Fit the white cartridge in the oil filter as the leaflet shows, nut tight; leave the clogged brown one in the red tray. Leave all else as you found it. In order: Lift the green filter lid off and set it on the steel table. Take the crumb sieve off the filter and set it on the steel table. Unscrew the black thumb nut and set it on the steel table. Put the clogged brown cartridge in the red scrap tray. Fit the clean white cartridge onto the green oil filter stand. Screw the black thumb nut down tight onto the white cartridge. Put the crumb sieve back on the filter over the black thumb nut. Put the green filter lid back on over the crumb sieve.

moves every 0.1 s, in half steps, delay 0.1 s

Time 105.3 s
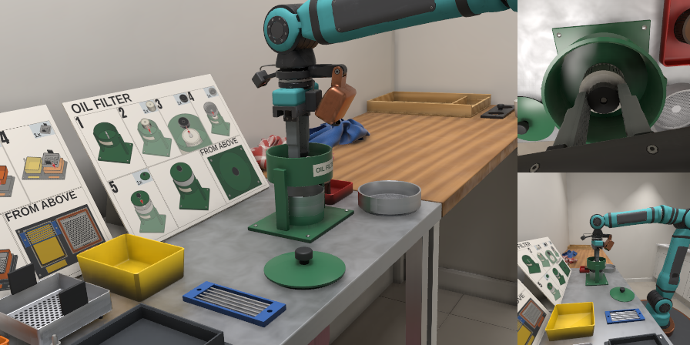C516 R514568511500600500546500589032

R502498499500498500511
hold
hold
hold
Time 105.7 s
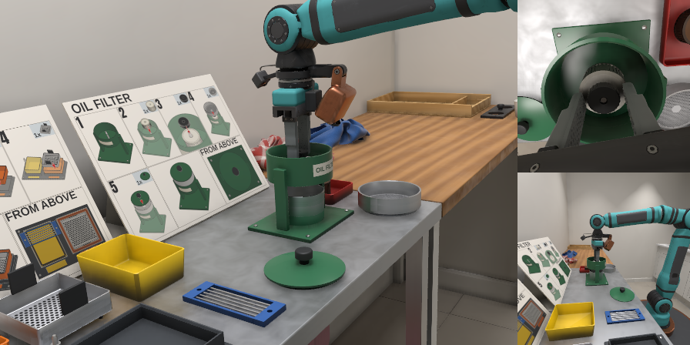C516 R514569511500600500546500589043

R502498499500496500500
R501498497500458500500
R501498497500414500500
R501498497500378500500
R502498499500362500500
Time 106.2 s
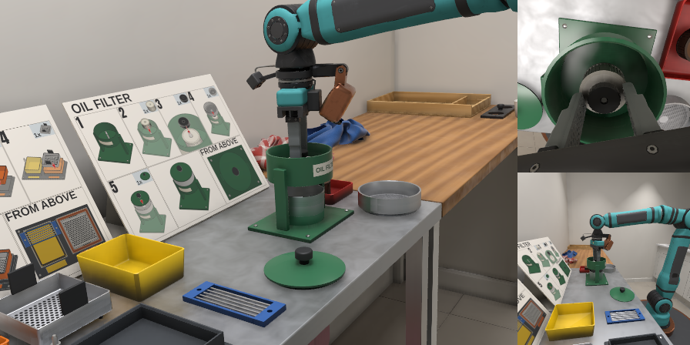C516 R514569511500600500509500600043

R502498500500358500500
R502498500500356500500
R501498498500358500500
R501498498500358500500
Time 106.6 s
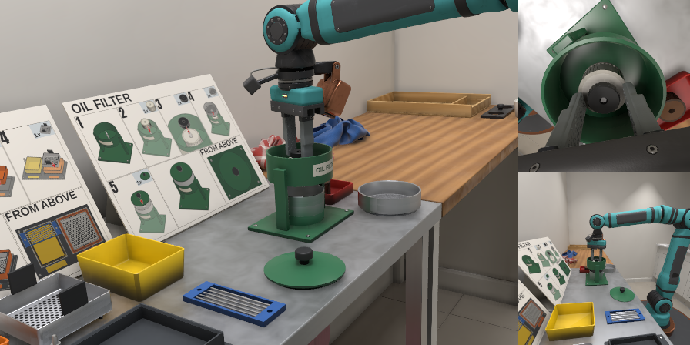C516 R514569511501600500433501574043

R501498499501358501500
R502498499501356502500
R502498499501356502500
R502498498500356500500
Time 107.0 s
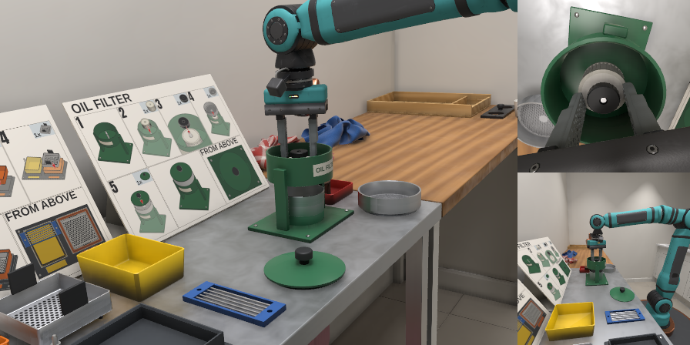C516 R514569511500600500400500501043

R502498498500358500500
R502498498500358500500
R503498499500358500500
R501498498500356500500
